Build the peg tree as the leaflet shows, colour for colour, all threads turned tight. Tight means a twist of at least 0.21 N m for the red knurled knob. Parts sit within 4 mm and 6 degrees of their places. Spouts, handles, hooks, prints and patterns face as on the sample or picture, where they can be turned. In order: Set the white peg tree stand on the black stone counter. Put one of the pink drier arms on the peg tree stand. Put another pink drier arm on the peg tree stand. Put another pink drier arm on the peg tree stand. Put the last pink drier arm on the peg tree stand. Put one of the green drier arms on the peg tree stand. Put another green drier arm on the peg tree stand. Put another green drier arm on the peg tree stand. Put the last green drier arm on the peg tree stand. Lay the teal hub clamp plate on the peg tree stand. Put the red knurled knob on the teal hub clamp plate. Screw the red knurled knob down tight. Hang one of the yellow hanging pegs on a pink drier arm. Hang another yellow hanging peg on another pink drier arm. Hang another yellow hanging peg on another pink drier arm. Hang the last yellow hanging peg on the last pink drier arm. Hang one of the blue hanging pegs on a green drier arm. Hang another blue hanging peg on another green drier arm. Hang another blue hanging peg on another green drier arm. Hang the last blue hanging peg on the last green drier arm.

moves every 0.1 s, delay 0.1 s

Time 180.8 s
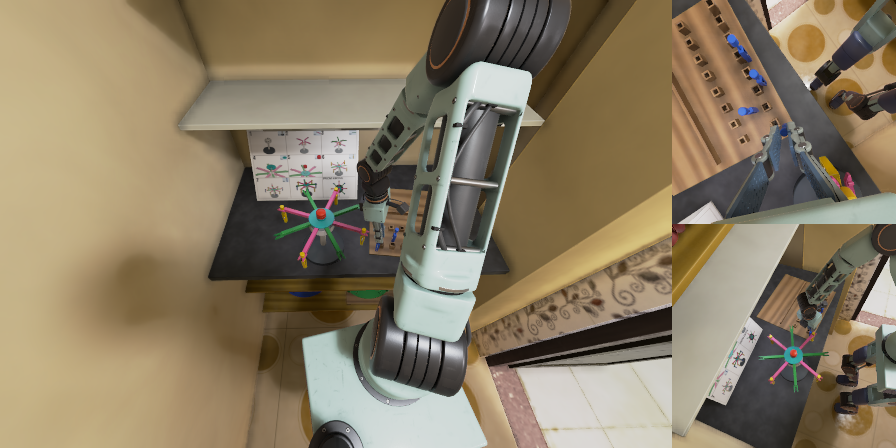C553 R536664361519598494468501405013e537521322

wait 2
R500491500
R500481500
R500471500
R499465499500501500500
R495465493500505500500
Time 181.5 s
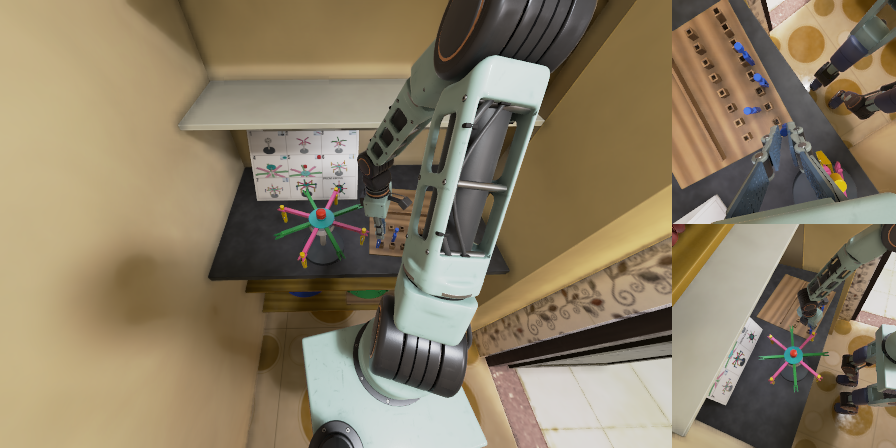C553 R536654361519598495468501405012e537515313

R490469486500511501500
R482475477500517501500
R476481468499522501500
R471486462499525501500
R467490458499527501500
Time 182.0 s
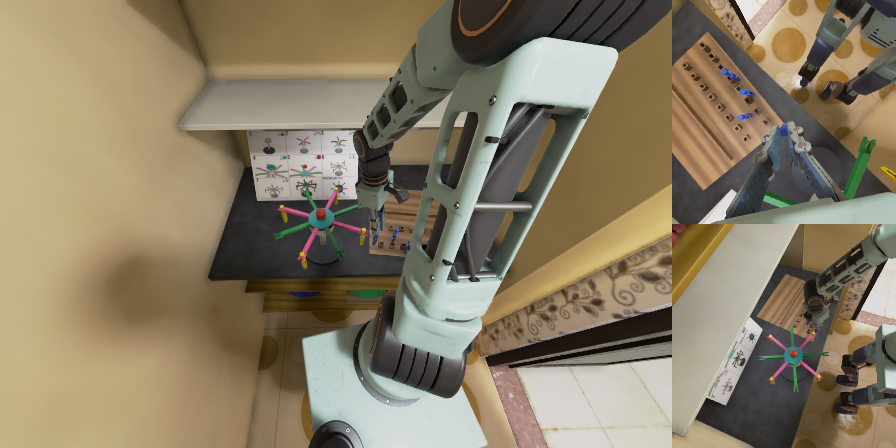C553 R528641351516598491446501416012e533508300

R464493457498527501500
R464495460498526500500
R465498469498522500500
R468501478498517500500
R479505488498510501500
